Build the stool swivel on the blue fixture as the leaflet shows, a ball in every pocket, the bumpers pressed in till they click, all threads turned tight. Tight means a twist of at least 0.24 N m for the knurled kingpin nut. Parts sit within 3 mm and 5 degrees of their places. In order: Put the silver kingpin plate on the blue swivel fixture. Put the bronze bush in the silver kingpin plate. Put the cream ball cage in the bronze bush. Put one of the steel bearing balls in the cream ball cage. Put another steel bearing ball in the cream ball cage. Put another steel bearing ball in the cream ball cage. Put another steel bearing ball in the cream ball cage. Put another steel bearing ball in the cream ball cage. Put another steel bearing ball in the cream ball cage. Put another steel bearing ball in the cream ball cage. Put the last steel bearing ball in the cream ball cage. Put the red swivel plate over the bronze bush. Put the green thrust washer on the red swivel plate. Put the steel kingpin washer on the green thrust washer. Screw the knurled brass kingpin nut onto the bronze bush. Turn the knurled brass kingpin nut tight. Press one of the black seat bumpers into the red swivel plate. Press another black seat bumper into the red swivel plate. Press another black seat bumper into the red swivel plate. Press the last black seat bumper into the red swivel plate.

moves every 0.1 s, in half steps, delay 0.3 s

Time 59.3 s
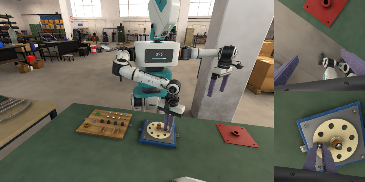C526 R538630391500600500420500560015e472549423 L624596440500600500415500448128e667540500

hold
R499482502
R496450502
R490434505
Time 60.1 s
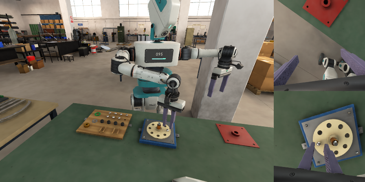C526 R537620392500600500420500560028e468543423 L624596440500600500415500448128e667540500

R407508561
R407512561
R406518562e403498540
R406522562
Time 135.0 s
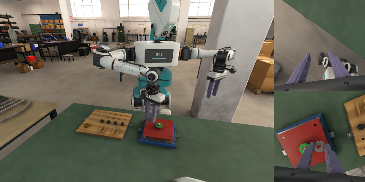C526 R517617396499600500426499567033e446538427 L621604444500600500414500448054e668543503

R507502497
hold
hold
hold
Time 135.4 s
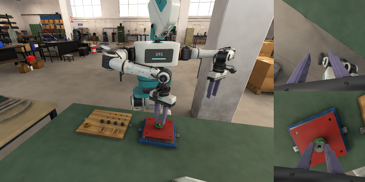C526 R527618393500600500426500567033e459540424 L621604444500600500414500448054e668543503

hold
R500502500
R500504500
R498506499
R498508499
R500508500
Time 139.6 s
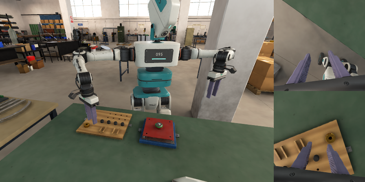C526 R427625404501600500426501567046e399544471 L621604444500600500414500448054e668543503

hold
hold
hold
R500520500
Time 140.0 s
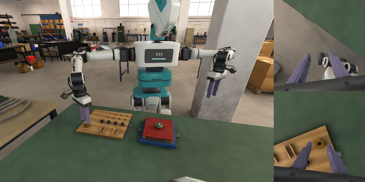C526 R419626404500600500425501567046e397545476 L621604444500600500415500448054e668543503

R500538500
R499542502
R500530500e501498491
R500516500
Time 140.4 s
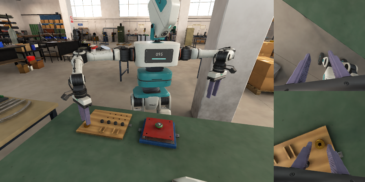C526 R419630404500600500426500567046e398545475 L621604444500600500414500448054e668543503

hold
R500502500
hold
R500500500500500500483
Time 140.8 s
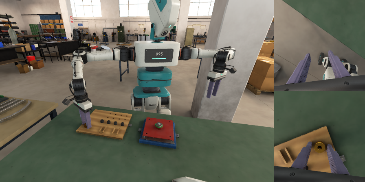C526 R419634404500600500426500567046e398545474 L621604444500600500414500448054e668542503

hold
hold
hold
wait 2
R502498501
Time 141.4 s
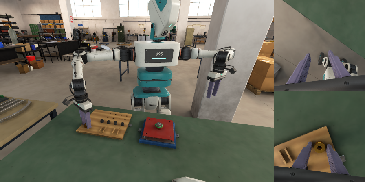C526 R419634404500600500426500567032e398545474 L621604444500600500414500448054e668542503

R512484500500500500496
R526472495500498500500
R556472492500484500500
R585478491502470501500
R600482490502462501500
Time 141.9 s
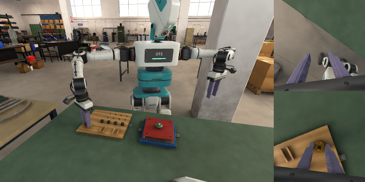C526 R421632404500600499425500567032e398545474 L621604444500600500414500448054e668542503

R602484489500462500500e525488447 Le499500502
R602486489499462497500e531486444
R603484488501462498500
R602484489500462500500
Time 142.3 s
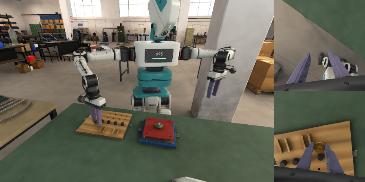C526 R439627402499600500412499548032e401544467 L621604444500600500415500448054e668542503

R602484489498462499500
R602484489501462498500
R603484488501462498500e558490439
R603484488500462500500e564486441
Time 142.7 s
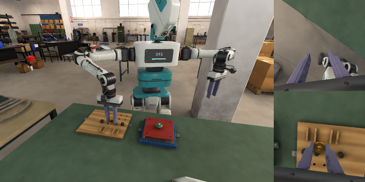C526 R464624400499600500402500518032e411542451 L621604444500600500414500448054e668543503

R602484489498462499500e569490444
R602484489498462499500e571492449
R602484489499462497500e576496452
R602484489501462498500e580494457
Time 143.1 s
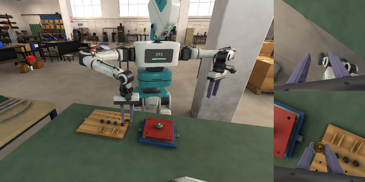C526 R484621398499600500400499492032e421540441 L621604444500600500414500448054e668543503

R601484488500462500500
R601486488498462499500
R597490491498464499500
R575500492498464499500
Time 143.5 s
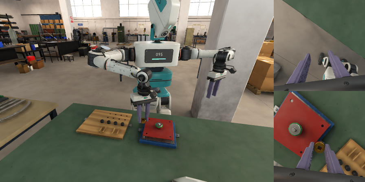C526 R506617396500600501407500464032e438538430 L621604444500600500414500448054e668543503

R551506493498464499500
R524506496499478497500
hold
hold
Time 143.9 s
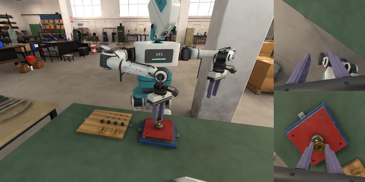C526 R525616394499600500420500440032e456539424 L621604444500600500414500448054e668543503

hold
R499500502499500502490
R499502502
R499504502
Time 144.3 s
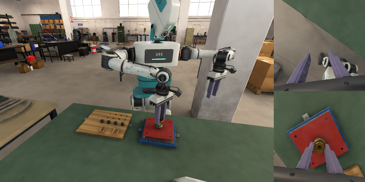C526 R526617393501600500424501435032e458540424 L621604444500600500414500448054e668543503

R499506502
R497508501500500500490
R498508499500500500490
R500508500500500500490
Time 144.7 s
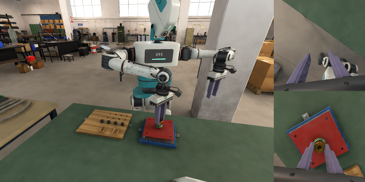C526 R526617394500600500424500435031e458540424 L621604444500600500414500448054e668543503

hold
R500502500500500500500
hold
hold
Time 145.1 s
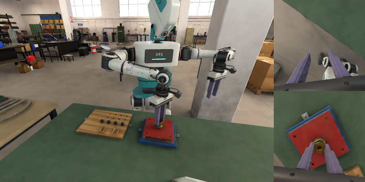C526 R526619394500600500424500435031e458541424 L621604444500600500414500448054e668543503

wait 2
R500504500500542500500e505492499
R500504500500584500500
R500504500500600500500
R500504500500602500500
R500504500500602500500e499494502
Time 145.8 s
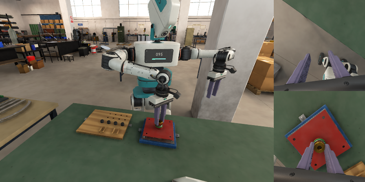C526 R526619394500600500412500452031e458540424 L621604444500600500414500448054e668543503

R500504500500602500500
R500504500500602500500
R500504500500602500500e503494499
R500504500500602500500
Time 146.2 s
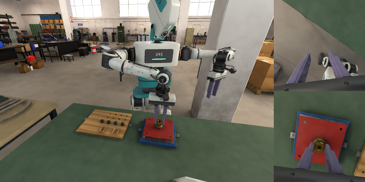C526 R526619394500600500403500525031e458540424 L621604445500600500414500448054e668543503

R499504502500604500500
R499504502500602500500e500498500
R499504502500594500500
R499504502500560500500
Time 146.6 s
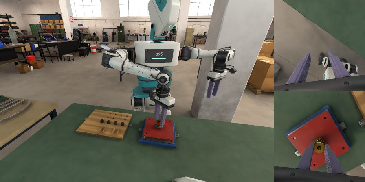C526 R526619393500600500447500585031e459538424 L621604444500600500414500448054e668543503

hold
hold
hold
R500500500500500500500
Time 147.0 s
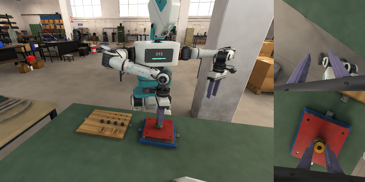C526 R526619393500600500500500600031e459538424 L621604444500600500414500448054e668542503

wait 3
R499502502500498500511
hold
R497504501500498500500
R499504502500490500500
R500500500500454500500
R501498498500416500500
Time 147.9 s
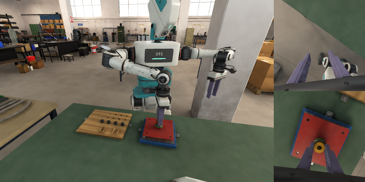C526 R526619393500600500499500600031e459538424 L621604444500600500415500448054e668542503

R500498500500398500500e497502501
R500500500500394500500
R500500500500394500500
R500500500500396500500e497500501
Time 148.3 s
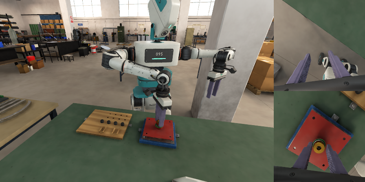C526 R526619394500600500458500591042e459539424 L621604444500600500414500448054e668543503

R500500500500394500500
R500500500500394500500
R500500500500394500500
R500500500500394500500e500500500
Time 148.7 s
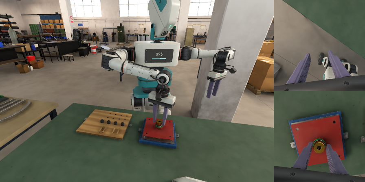C526 R526619394500600500406500533042e458540424 L621604444500600500414500448054e668543503

R500500500500396500500
R501498498500396500500
R500500500500394500500e500500500
R500500500499394502500
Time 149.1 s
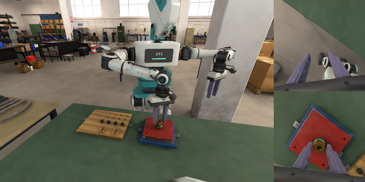C526 R526619394500600500406500465042e458541424 L621604444500600500414500448054e668543503

R500500500499394502500
R500500500500394500500
R500500500500394500500e500502500
R500500500500396500500
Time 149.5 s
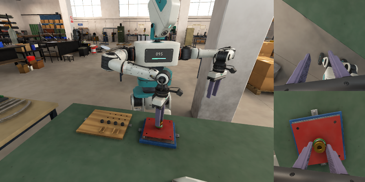C526 R526619394500600500459500409042e458541424 L621604444500600500414500448054e668542503

R500500500500396500500
R500500500500394500500e503498499
R500500500500394500500
R500498500500394500500
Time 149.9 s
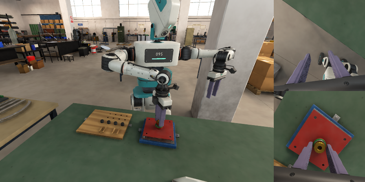C526 R526619394500600500537500407042e458542424 L621604444500600500414500448054e668543503

R500500500500394500500e500502500
R500500500498394499500
R500500500500396500500
R500500500500396500500e503500499
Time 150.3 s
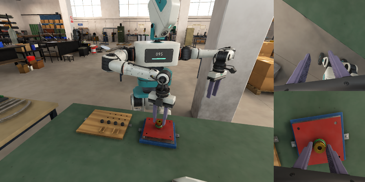C526 R526619394500600501592500461042e458543424 L621604444500600500415500448054e668543503

R500500500500394500500
R500500500500402500500
R500500500500438500500
hold
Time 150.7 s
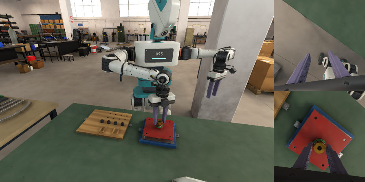C526 R526619394500600500592500538042e458543424 L621604444500600500414500448054e668542503

hold
hold
R500500500500502500460
R500500500500502500460
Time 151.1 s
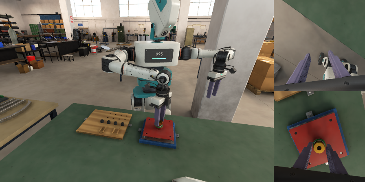C526 R526619394500600500565500576042e458544424 L621604444500600500414500448054e668542503

R500500500500502500460
R500500500500510500500
R500500500500546500490e500496500
R500500500500584500490
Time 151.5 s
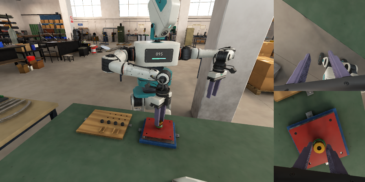C526 R526619394500600500565500576033e458544424 L621604444500600500414500448054e668542503

R500500500500602500490e502494501
R500500500500604500490
R500500500500606500500
R500500500500606500500e500498500
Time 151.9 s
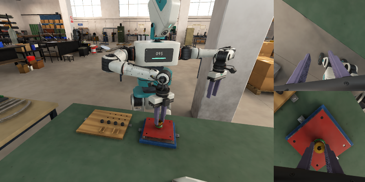C526 R526619394500600500591500542031e458543424 L621604444500600500414500448054e668542503

R498500499500606500500
R498500499500606500500e500494500
R498500499500606500500
R498500499500606500500
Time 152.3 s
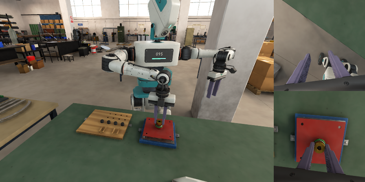C526 R526619394500600500593500465031e458543424 L621604444500600500415500448054e668542503

R497500501500606500500e500496500
R497500501500606500500
R497500501500606500500
R497500501500606500500e500496500
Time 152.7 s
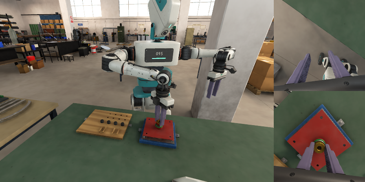C526 R526619394500600500531500405031e458542424 L621604444500600500414500448054e668542503

R497500501500606500500
R497500501500600500500
R497500501500576500500e500494500
R499500502500550500500
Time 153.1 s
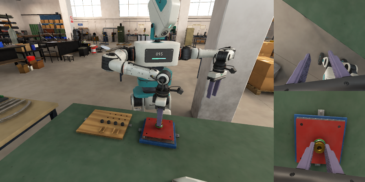C526 R526619393500600500462500407031e458542424 L621604444500600500414500448054e668542503

R499500502500538500500
R498500503500534500500
R498500503500534500500
R498500503500534500500
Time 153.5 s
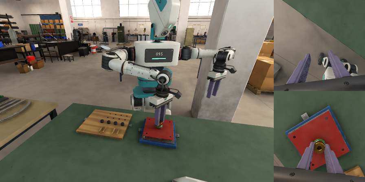C526 R526619393500600500422500438031e458541424 L621604444500600500415500448054e668542503

R499500502500534500500
R499500502500534500500
R499500502500534500500e503494499
R498500503500534500500
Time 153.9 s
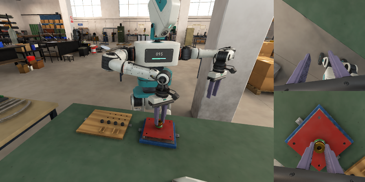C526 R526619393500600500407500463031e458541424 L621604444500600500414500448054e668542503

R498500503500536500500
R498500503500540500500
R499500502500564500500
R499500502500590500500e503496499
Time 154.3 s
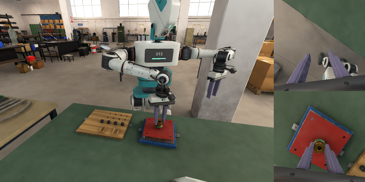C526 R526619393500600500401500486031e458540424 L621604444500600500414500448054e668542503

R499500502500602500500
R499500502500604500500e503492499
R499500502500606500500
R499500502500606500500
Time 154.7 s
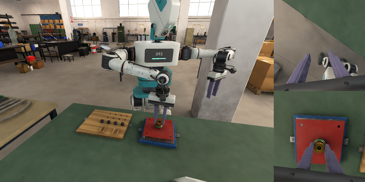C526 R526619393500600500408500539031e458540424 L621604444500600500414500448054e668542503

R501500503500606500500e499494502
R501500503500598500500
R501500503500562500500
hold
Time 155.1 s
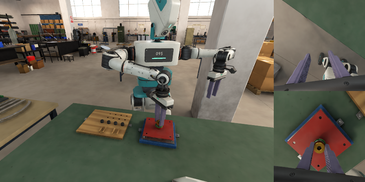C526 R526619393500600500463500593031e458540424 L621604444500600500414500448054e668542503

hold
R500500500500500500500
hold
R500500500500500500511
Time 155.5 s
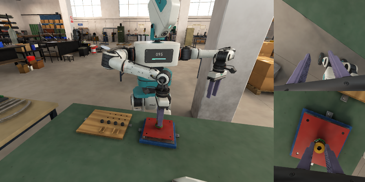C526 R526619393500600500500500600031e459539424 L621604444500600500414500448054e668543503

R500500500500498500500
hold
R500500500500498500500
R500500500500490500500
R500500500500454500500
R500500500500416500500e500498500
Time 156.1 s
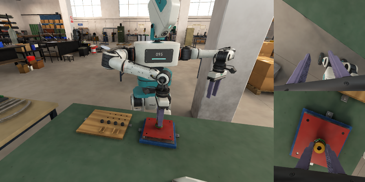C526 R526619393500600500499500600042e459539424 L621604444500600500414500448054e668543503

R500500500500398500500
R502498501500394500500
R500500500500394500500
R500500500500394500500e500500500
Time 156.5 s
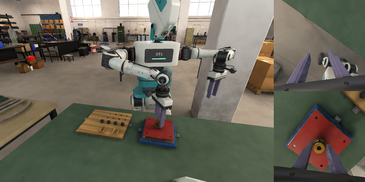C526 R526619393500600500458500591042e458539424 L621604444500600500414500448054e668543503

R500502500500394500500
R500500500500394500500
R500500500500396500500
R500500500500396500500e500502500
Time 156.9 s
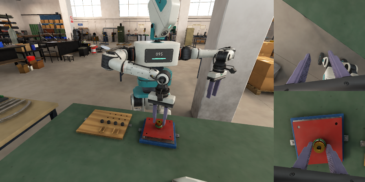C526 R526619394500600500403500523042e458540424 L621604444500600500414500448054e668543503

R500500500500394500500
R500500500499394502500
R500500500499394502500e503500499
R500500500500394500500
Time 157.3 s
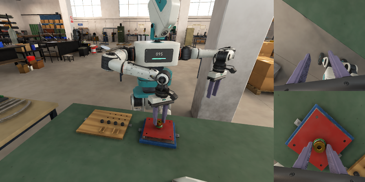C526 R526619394500600500410500456042e458541424 L621604444500600500415500448054e668542503

R500500500500394500500
R500502500500394500500e500500500 Le499500502
R500500500500394500500
R500498500500396500500
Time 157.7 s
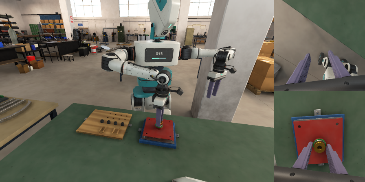C526 R526620394500600500478500402042e458542424 L621604444500600500414500448054e668542503

R500500500500396500500
R500500500500394500500e500498500 Le498500499
R500500500500394500500
R500498500498394499500
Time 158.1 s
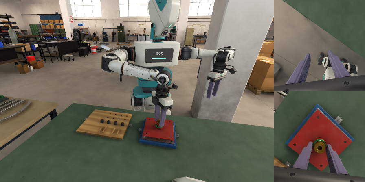C526 R526619394500600500546500411042e458542424 L621604444500600500415500448054e668542503

R500500500500394500500e503500499
R500500500500394500500
R501500498500396500500
R500502500500396500500e500502500
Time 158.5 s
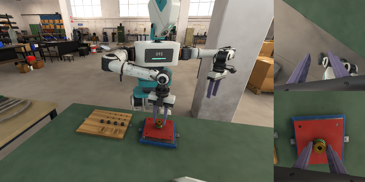C526 R526619394500600500598500480042e458543424 L621604444500600500414500448054e668542503

R500500500500394500500 Le501506498
R500500500500400500500
R500500500500438500500
hold
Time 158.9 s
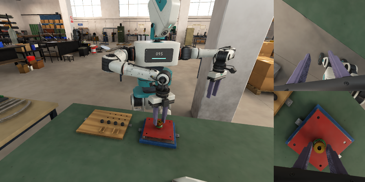C526 R526619394500600500588500547042e458543424 L621604444500600500414500448054e668542503

hold
hold
R500500500500500500460
R500500500500502500460
